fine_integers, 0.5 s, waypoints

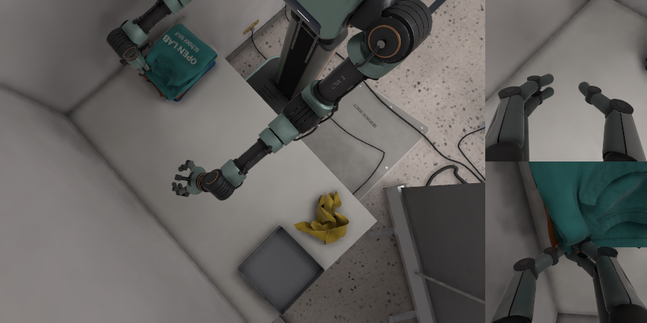R 460 -348 80, -2 -11 -99, 6 99 -11, 0, tips 0 -8 144, 12 8 146, -12 6 145. L 622 80 154, 37 -52 -77, -81 -58 0, 38, tips 0 28 146, 12 -27 146, -12 -27 147. Base. Camera 512 272 1322, -7 -7 -99, -74 67 0
45997,-34791,7990,-916,-31146,1651,0,0,-804,14419,1151,783,14575,-1152,560,14497,62228,8004,15425,23946,-12258,8676,3775,0,2819,14581,1151,-2680,14639,-1152,-2652,14658,0,0,0

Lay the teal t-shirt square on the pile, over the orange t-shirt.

45983,-35098,7927,-911,-31145,1649,2304,0,-2058,14537,1152,1924,14706,-1151,1962,14694,62222,8010,15426,23947,-12262,8677,3818,0,2848,14587,1151,-2711,14646,-1152,-2684,14665,-23,-7,-2
